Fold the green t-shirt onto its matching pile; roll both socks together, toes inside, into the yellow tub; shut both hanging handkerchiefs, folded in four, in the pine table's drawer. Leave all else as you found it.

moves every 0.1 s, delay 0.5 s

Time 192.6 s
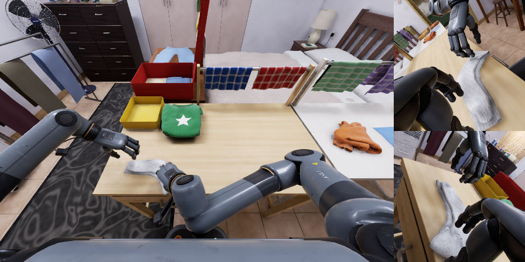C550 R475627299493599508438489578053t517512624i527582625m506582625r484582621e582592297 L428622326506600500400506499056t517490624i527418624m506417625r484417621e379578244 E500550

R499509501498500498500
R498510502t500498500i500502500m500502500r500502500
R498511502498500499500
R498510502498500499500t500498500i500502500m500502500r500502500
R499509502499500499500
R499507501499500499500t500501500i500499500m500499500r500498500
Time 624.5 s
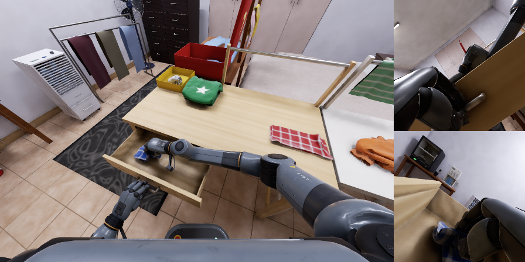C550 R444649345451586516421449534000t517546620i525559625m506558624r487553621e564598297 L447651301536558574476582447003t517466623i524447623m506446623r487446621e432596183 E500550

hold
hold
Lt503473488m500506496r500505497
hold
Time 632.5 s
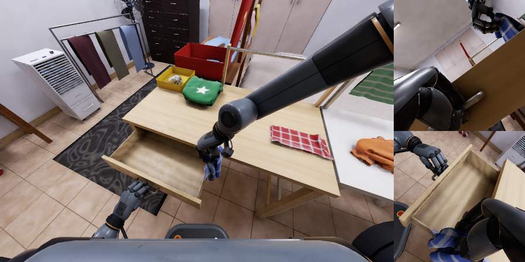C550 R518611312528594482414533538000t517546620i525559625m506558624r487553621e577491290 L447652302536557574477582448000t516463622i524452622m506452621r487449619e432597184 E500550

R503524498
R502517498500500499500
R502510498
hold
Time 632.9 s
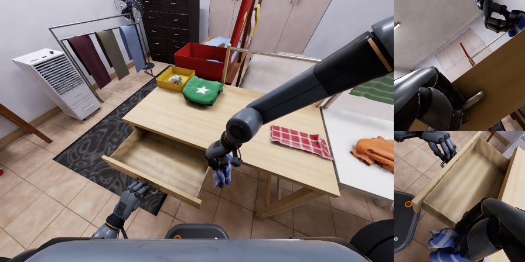C550 R525619309533592480416539537000t517546620i525559625m506558624r487553621e582496293 L447652302536557574477582448000t516463622i524452622m506452621r487449619e432597184 E500550

hold
hold
hold
hold
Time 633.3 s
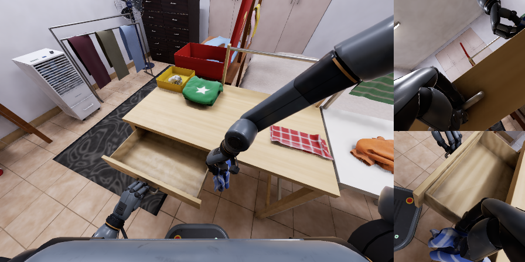C550 R526628308535591479416540537000t517546620i525559625m506558624r487553621e578501299 L447652302536557574477582448000t516463622i524451622m506452621r487449619e432597184 E500550

hold
hold
hold
hold
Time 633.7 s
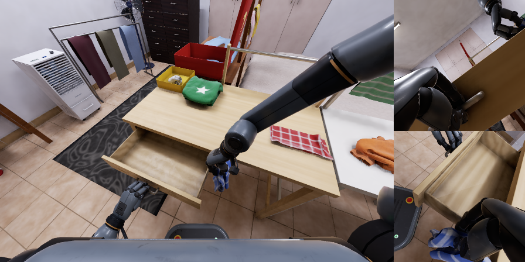C550 R526629309535591479416540537000t517546620i525559625m506558624r487553621e577502300 L447652302536557574477582448000t516463622i524451622m506452621r487449619e432597184 E500550

hold
hold
R500500500494500503500
R500500500489500506500
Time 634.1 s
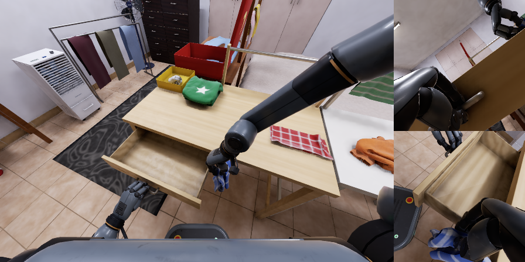C550 R526629309535591479416540537000t517546620i525559625m506558624r487553621e577502300 L447652302536557574477582448000t516463622i524452622m506452621r487449619e432597184 E500550

R502500500487501508500
R502499499487501508500
R501499499488501508500 Li499512494
R501499499488501508500
R501499500487501508500
R501500500487501507500
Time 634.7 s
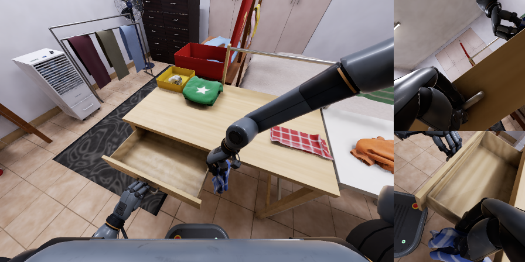C550 R526629308530591470414539532000t517546620i525559625m506558624r487553621e586509300 L447652302536557574477582448000t516463622i524452622m506452621r487449619e432597184 E500550

R501500499488500507500
R501500499489500507500
R500500500493501505500
hold
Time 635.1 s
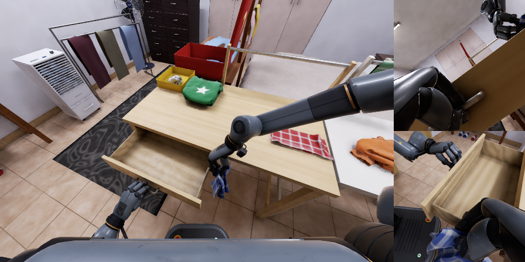C550 R526628308519586452410534526000t517546620i525559625m506558624r487553621e599521298 L447652302536557574477582448000t516463622i524452622m506452621r487449619e432597184 E500550

hold
hold
R501500499
hold
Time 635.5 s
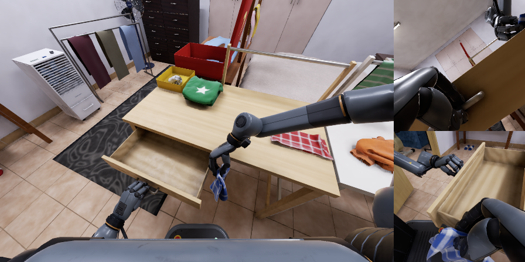C550 R526628307510578438407529521000t517546620i525559625m506558624r487553621e603530298 L447652302536557574477582448000t516463622i524452622m506452621r487449619e432597184 E500550

hold
R497500501500499499500 L500496498t503476490i499510495m500502499
R494501504500499498500 Lt501490497i500504499m500501500
R490502507500499497500 L499496497t500501500i500499500m500499500r500499500
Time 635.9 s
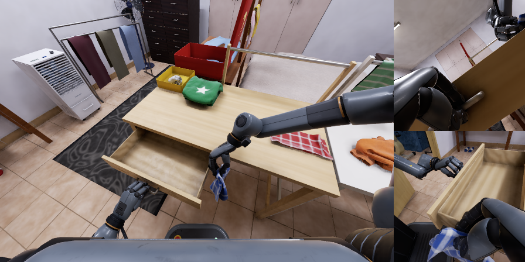C550 R525628308509577437406528521000t517546620i525559625m506558624r487553621e603532299 L447652302536557574477582448000t516463622i524452622m506452621r487449619e432597184 E500550

R486503510501499498500 L499497497t500499500
R483504511501498498500 L499500497t500498499
R482505512 Lt500497499i500498500m500498500r500498500
R482505511500499498500 Lt501500499i500496500m500496500r500495500
R482505510501499497500 L499501498t501506499i501486501m500486501r499491500
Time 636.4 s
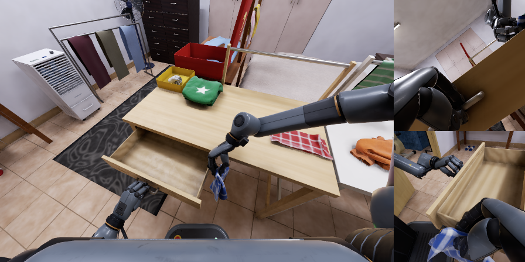C550 R524628309511577437407530520000t517546620i525559625m506558624r487553621e601532300 L447652302536557574477582448000t516464623i524451622m506452622r487450619e432597184 E500550

R484505508502501496500 Lt501507500i502483502m500485502r499490501
R485505506503502496500 Lt500505500i501489501m500490502r499491502
R486505506503502496500 Lt500500501i500497501r499494501
R487505506503503496500 Lm500498501
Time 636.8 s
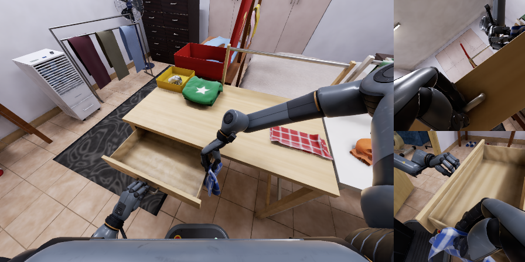C550 R517630314515577438407533519000t517546620i525559625m506558624r487553621e593533306 L447651301536557574477582448003t516469624i524449623m506449622r487448619e432597184 E500550

R488506505504503496500 Lm500498501
R489507505504503495500 Lt500499500
R490509504505504495500 Lm500498501
R490511503506504495500 Lm500498501
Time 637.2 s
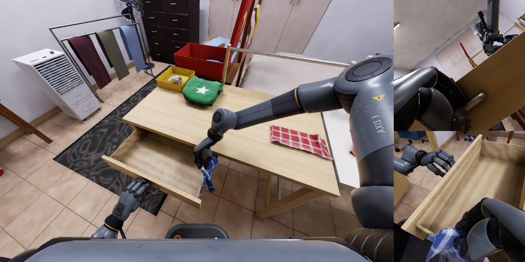C550 R510633317518577439409537520000t517546620i525559625m506558624r487553621e585534311 L447652301536557574477582448023t517474623i525433624m506436623r486437620e432596184 E500550

R492514502506504495500 Lm500497501
R492516502507504496500
R493516502507504496500
R493516502507504495500
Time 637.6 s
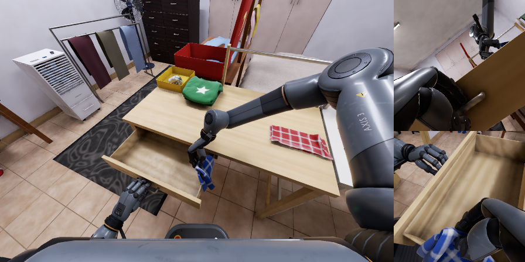C550 R505635320521579442413542526000t517546620i525559625m506558624r487553621e577533314 L447652301536557574477582448022t517473624i525434625m506435624r486434621e432596184 E500550

R492514502507504495500
R491512503507504496500
R489510504506503497500
R487508505504503497500 Lm500497501
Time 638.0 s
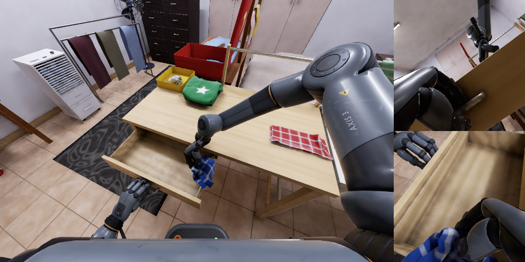C550 R501641321523581447418546534000t517546620i525559625m506558624r487553621e569532315 L447652301536557574477582448022t517473624i525434625m506435625r486434621e432596184 E500550

R485507506504503498500
R485507506504503498500
R485506506504503498500
R486505506504503499500
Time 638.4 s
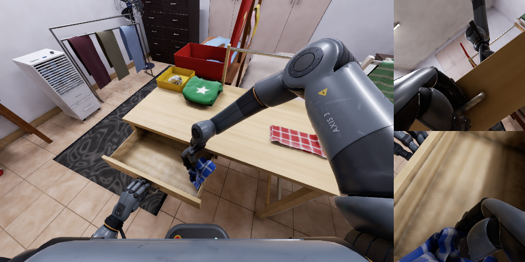C550 R497648322526585454424547545000t517546620i525559625m506558624r487553621e558530316 L447652301536557574477582448022t517473624i525434625m506435625r486434621e432596184 E500550

R489503505504503499500 Lm500496501
R493502503503502498500
R497501502502501499500
hold
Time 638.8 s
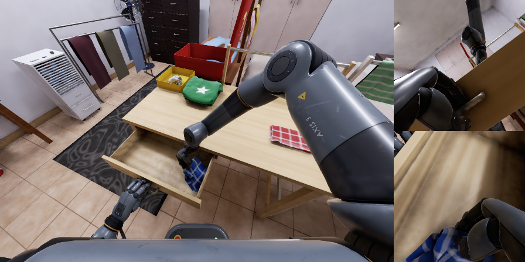C550 R491652325528586458428548551000t517546620i525559625m506558624r487553621e548530316 L447652301536557574477582448022t517473624i525434625m506434625r486434621e432596184 E500550

R500500500501500500500 Lm500497500
hold
hold
hold
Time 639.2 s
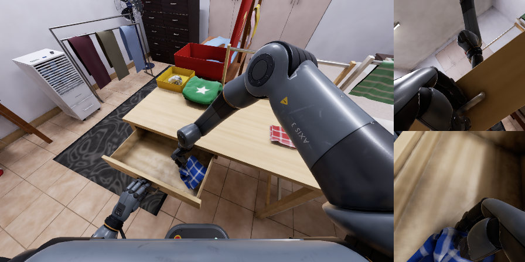C550 R486654327528588461432547556000t517546620i525559625m506558624r487553621e539529314 L447652301536557574477582448022t517473624i525434625m506434625r486434621e432596183 E500550

Lm500497501
R501500501
hold
hold
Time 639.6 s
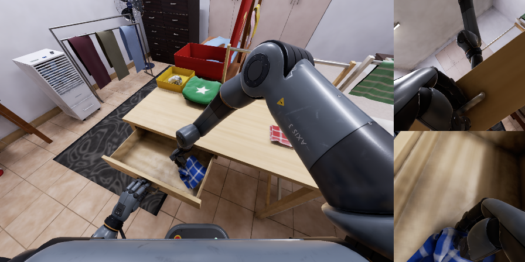C550 R486654327528588462432546557000t517546620i525559625m506558624r487553621e537529313 L447652301536557574477582448022t517473624i525434625m506434624r486434621e432596183 E500550

hold
R497500501500498501500
R494501502501495501500 Lm500497502
R490501503501494501500
R486501504501494502500
R485501505501494502500
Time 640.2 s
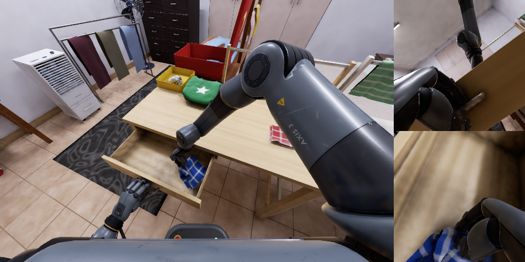C550 R486654327528588462432546557000t517546620i525559625m506558624r487553621e537529313 L447652301536557574477582448022t517473624i525434625m506434624r486434621e432596184 E500550

R485500505501494501500
R484500505501495501500 Lm500498500
R483501506501497501500
R482501507501497501500
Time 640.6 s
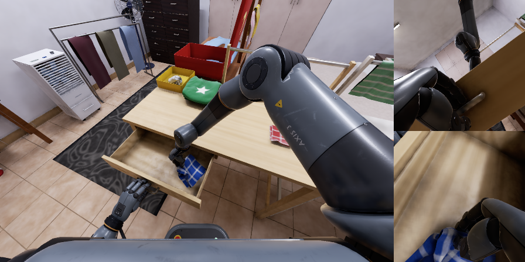C550 R483654328529589465427544552000t517546620i525559625m506558624r487553621e537530314 L447652301536557574477582448023t517473624i525434625m506434625r486434621e432596184 E500550

R480500508501497501500
R479500508501498501500
R478500508501498501500
R478500508501497501500
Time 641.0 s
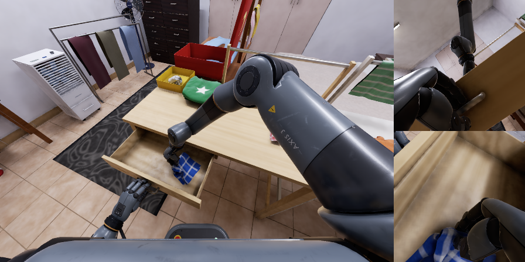C550 R476655331530590469423542547000t517546620i525559625m506558624r487553621e535534314 L447652301536557574477582448022t517473624i525434625m506434625r486434621e432596184 E500550

R478500508501497500500
R479500508501497500500e491520496 Lm500497500
R480501507501497501500e495522497
R482501507501497501500e493521496
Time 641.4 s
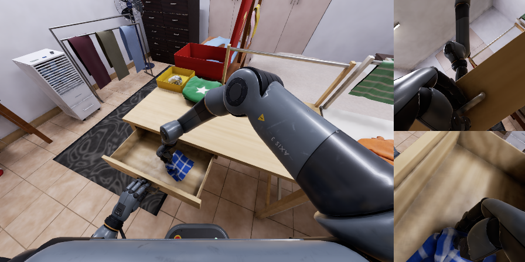C550 R467655334531591471420541545000t517546620i525559625m506558624r487553621e530539313 L447652301536557574477582448022t517473624i525434625m506434625r486434621e432596184 E500550

R483500506500497501500e493521495
R485499506501497501500e494519495
R488500505501497501500e494518495
R492500503501497501500 Lm500498501
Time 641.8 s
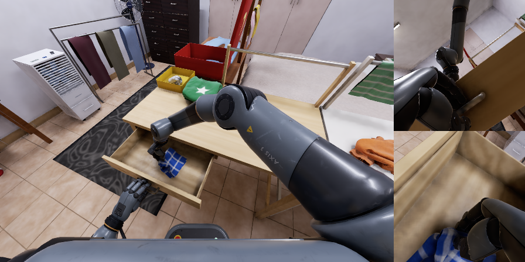C550 R458655338532591473418540541000t517546620i525559625m506558624r487553621e526547311 L447652301536557574477582448022t517473624i525434625m506434624r486434621e432596184 E500550

R496500501501498500500
R498500501
Lm500498501
hold
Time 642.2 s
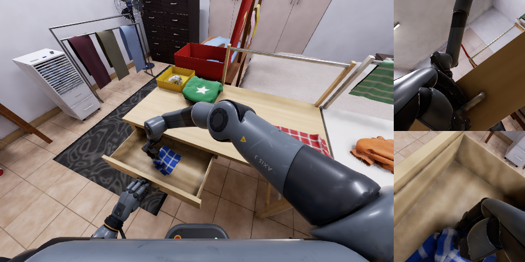C550 R451655341532592476416539538000t517546620i525559625m506558624r487553621e523556309 L447652301536557574477582448022t517473624i525434625m506434624r486434621e432596183 E500550

hold
R499500500502500500500t504521490i498481492m500492497
R497500501503499500500t502508497i499489496m500496499r500504500e500500499
R496500501503499501500t501493502i500498499m500501500r499507500e501503500
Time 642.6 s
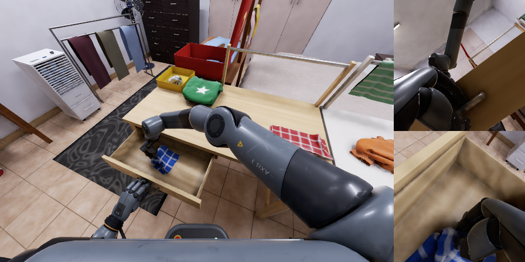C550 R449655342532592477415539536000t517546620i525559625m506558624r487553621e521559307 L447652301536557574477582448023t517473624i525434625m506434624r486434621e432596184 E500550

R496500502t500488503i500501499m500502500e501505499
R496499502501501501500t500484503i500504500m500505501r499507500e500504499
R496499501501500502500t500489502i500504501m500503501r500503500
R496499502t500492500i500505500m500505500r500505500
R497500502500500501500t500498500i500502500m500502500r500502500
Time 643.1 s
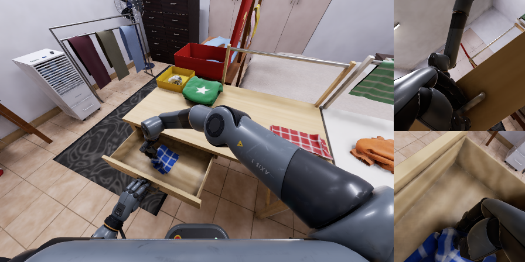C550 R448655342532592480415538536000t517546620i525559625m506558624r487554621e521559307 L447652301536557574477582448022t517473624i525434625m506434625r486434621e432596184 E500550

R497501501501500504500t500497500i500504500m500504500r500505500e505504503
R496501501503500507500r500503500e512500506 Lm500499501
R496500502503500507500t500496500i500504500m500504500r500504500e510501506
R496500502502500507500t500498500i500502500m500502500r500502500e508501505
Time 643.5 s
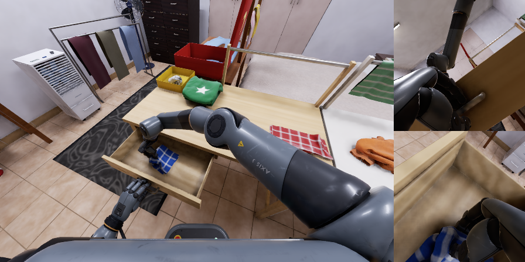C550 R446655343530594482414535537014t517531624i525562625m506562625r486562621e521560307 L447652301536557574477582448022t517473624i525434625m506434625r486434621e432596183 E500550

R496501501502500506500t500496500i500504500m500504500r500504500e510502503
R496500502503500506500t500498500i500502500m500502500r500502500e509502503 Lm500499500
R496500502502500505500t500496500i500504500m500504500r500504500e506505502
R496500502502500504500t500498500i500502500m500502500r500502500e506505501
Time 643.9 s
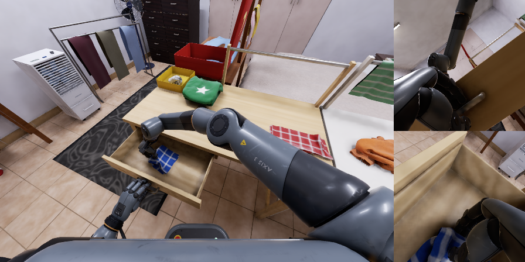C550 R444655343525596484412529538022t517527624i525566625m506566625r486567621e523562308 L447652301536557574477582448022t517473624i525434625m506434625r486434621e432596183 E500550

R498496501502500504500t500497500i500503500m500503500r500503500e506499504 Lm500498500
R499491501502500504500
R500488501502500504500t500497500i500502500m500502500r500502500
R500488500501500504500i500502500m500502500r500502500
